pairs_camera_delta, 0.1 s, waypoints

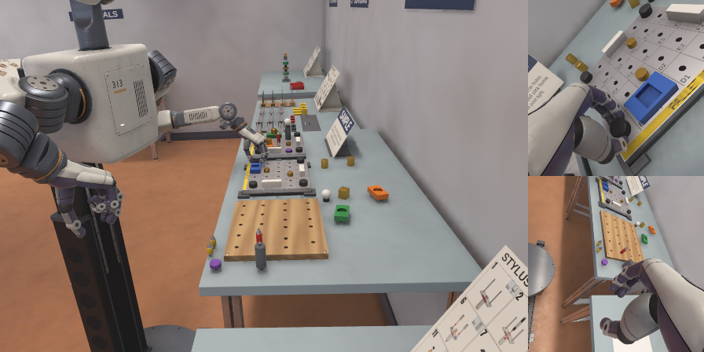R -300 82 709, 5 92 39, 54 -36 76, 39, tips 15 20 124, 24 74 126, 6 74 125, -10 40 66, -22 39 59. L -31 -62 1610, 7 92 38, -95 -5 29, 22, tips 15 -29 124, 24 -67 125, 6 -65 125, -10 -43 56, -22 -42 51. Base. Camera 589, -5 -92 -39

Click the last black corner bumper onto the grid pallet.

R: position x=+0 y=+0 z=+0 grip=+1 thumb thumb_x=-1 thumb_y=+0 thumb_z=+0 index index_x=+0 index_y=+0 index_z=+0 middle middle_x=+0 middle_y=+1 middle_z=+0 ring ring_x=+0 ring_y=+0 ring_z=+0 little little_x=+0 little_y=+0 little_z=+0 | L: position x=+0 y=+1 z=+0 rotation rx=+0.1 ry=+0.3 rz=+0.2 grip=+4 thumb thumb_x=+0 thumb_y=+3 thumb_z=+0 index index_x=+0 index_y=-2 index_z=+0 middle middle_x=+0 middle_y=-2 middle_z=+0 ring ring_x=+0 ring_y=+0 ring_z=-1 little little_x=+1 little_y=+1 little_z=+0 | base forward=+0 left=+0 turn_left=+0.0
